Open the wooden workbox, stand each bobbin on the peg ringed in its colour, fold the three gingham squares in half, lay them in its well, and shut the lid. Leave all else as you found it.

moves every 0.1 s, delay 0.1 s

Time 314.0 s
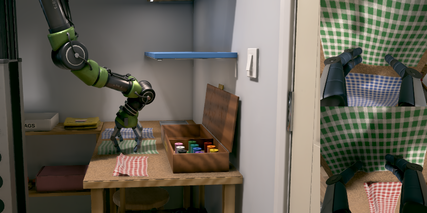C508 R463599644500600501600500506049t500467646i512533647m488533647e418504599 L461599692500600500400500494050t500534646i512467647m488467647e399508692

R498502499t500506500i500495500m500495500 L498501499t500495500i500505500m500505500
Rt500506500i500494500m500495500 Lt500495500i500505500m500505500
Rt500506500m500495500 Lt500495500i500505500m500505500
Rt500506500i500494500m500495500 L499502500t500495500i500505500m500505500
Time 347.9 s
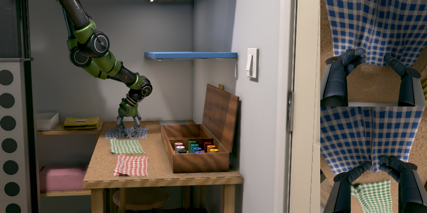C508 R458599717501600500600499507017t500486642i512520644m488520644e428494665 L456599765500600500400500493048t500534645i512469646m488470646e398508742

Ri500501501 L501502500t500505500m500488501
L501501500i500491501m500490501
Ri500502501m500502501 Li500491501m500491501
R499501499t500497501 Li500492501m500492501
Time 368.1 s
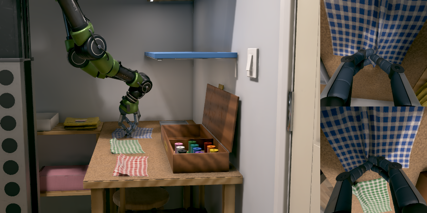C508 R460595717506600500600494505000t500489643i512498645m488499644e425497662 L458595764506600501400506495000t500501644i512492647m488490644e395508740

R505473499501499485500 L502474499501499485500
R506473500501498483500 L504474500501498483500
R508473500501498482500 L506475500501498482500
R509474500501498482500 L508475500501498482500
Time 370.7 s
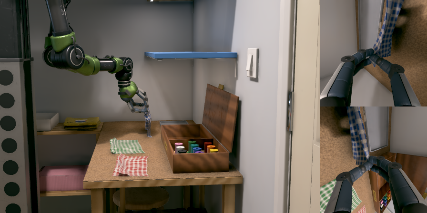C508 R479570719569572506572431506000t500489643i512498645m488499644e406506645 L475570765569572506428569494000t500501644i512492647m488490644e369507731

R496513498 L496514499
R494517498500499499500 L494517499
R491520498500499500500 L491519499499500500500
R489520498500499501500 L488518499499500501500
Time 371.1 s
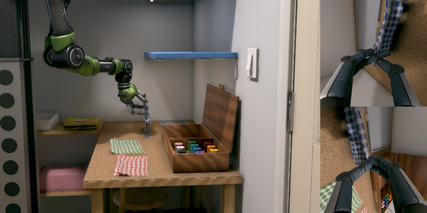C508 R478573719569572506572430506000t500489643i512498645m488499644e406506645 L474574765569572506428569494000t500501644i512492647m488490644e369507731

R486518497500500502500 L486517499499500502500
R484517497500500503500 L484516499500500503500
R483516497500500505500 L483515499500500505500
R482515497500500506500 L482515498500500506500
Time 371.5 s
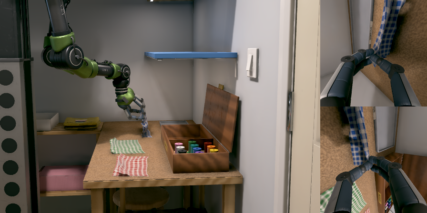C508 R474580718568573506573432507000t500489643i512498645m488499644e405507644 L470580765567574506427568494000t500501644i512492647m488490644e367507730

R482514498500500507500 L482515498499500507500
R482514498500500508500 L481515498499500507500
R482514498499500508500 L481514498499500508500
R482514498499500508500 L481514497500500508500
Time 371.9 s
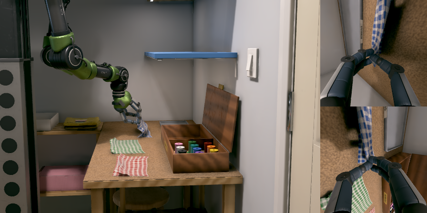C508 R468585717562578506578438507000t500489643i512498645m488499644e405507644 L464585764562578505422562493000t500501644i512492647m488490644e367507729

R482515498499500508500 L482514497500500508500
R482515498500500508500 L482515498500500508500
R482515498500500508500 L482515498499500508500
R482515497500500507500 L482514498499500508500
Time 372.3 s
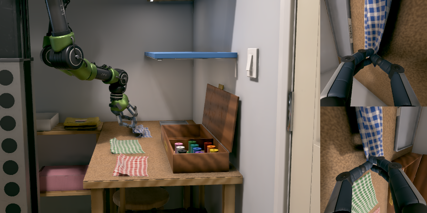C508 R463590717555583505583444507000t500489643i512498645m488499644e405506645 L459590764555583505417555493000t500501644i512492647m488490644e367507730

R482515497499500508500 L482514498499500508500
R482514497499500508500 L482513498500500508500
R484512498499500508500 L484511498500500507500
R487509499500500506500 L487509498500500506500
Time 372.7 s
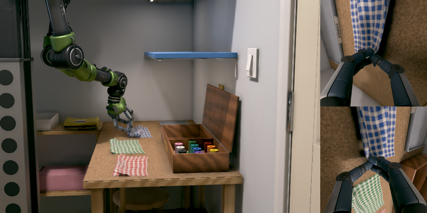C508 R458594716548587504587452508000t500489643i512498645m488499644e405506646 L453594763548588504413548492000t500501644i512492647m488490644e368507730

R491505499500500504500
hold
hold
hold
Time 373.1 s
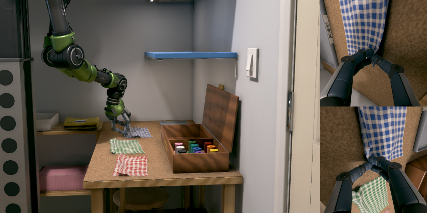C508 R455596716545589504589455508000t500489643i512498645m488499644e405506646 L451596763544590504411544492000t500501644i512492647m488490644e368507730

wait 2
R502495499500500499500 L501494500500499499500
R504489500500500497500 L504489500500499497500
R509481500501500495500 L509481500500500495500
R512475500501500492500 L513475500501500492500
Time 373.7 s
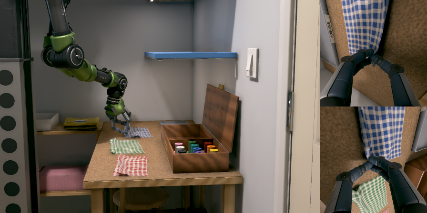C508 R456594717546589504588454508000t500489643i512498645m488499644e405506646 L452594763546589504412546492000t500501644i512492647m488490644e367507730

R516472500501500491500 L516472500501500491500
R518472500501500490500 L518472501501500490500
R520474501501500490500 L520474501501500490500
R522476501501500490500 L522476502501500490500
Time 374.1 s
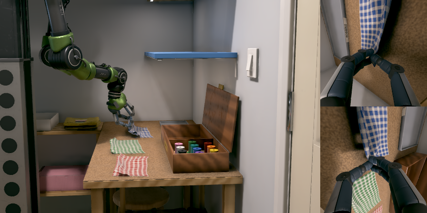C508 R462586717554584505583445507000t500489643i512498645m488499644e404507643 L457586764554584505416554492000t500501644i512492647m488490644e366507729

R523478501501500490500 L523478502501500490500
R525480502501500490500 L525480502501500489500
R526482502501500489500 L527481502501500489500
R528483502501500489500 L528483502501500489500
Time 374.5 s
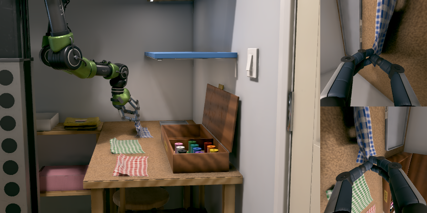C508 R470579718563578506577437507000t500489643i512498645m488499644e404507643 L465579765563578506423563493000t500501644i512492647m488490644e366507729

R529484502501500489500 L529484502501500489500
R530486502501500489500 L530486502501500489500
R527489502500500491500 L527489502501500491500
R523492501500500492500 L522492501500500493500
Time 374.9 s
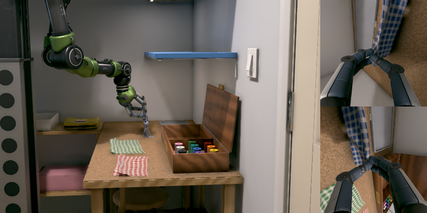C508 R478575718570571507571430506000t500489643i512498645m488499644e405507644 L474575765570571507429571494000t500501644i512492647m488490644e368507730

R514495500 L514495500500500495500
hold
hold
hold
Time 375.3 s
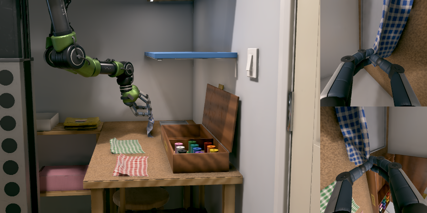C508 R483574719574567507567426506000t500489643i512498645m488499644e406506646 L479574766574567507433574494000t500501644i512492647m488490644e370508731

hold
hold
hold
hold
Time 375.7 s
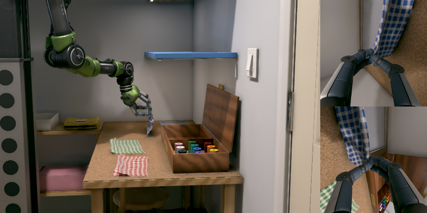C508 R483574719574567507567426506000t500489643i512498645m488499644e406506646 L479574766574567507433574494000t500501644i512492647m488490644e370508731

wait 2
R496501499 L496501499500500501500
R493504499500500501500 L493504499
R488508499500500502500 L488508498500500503500
R484511498500501503500 L483510498500500503500
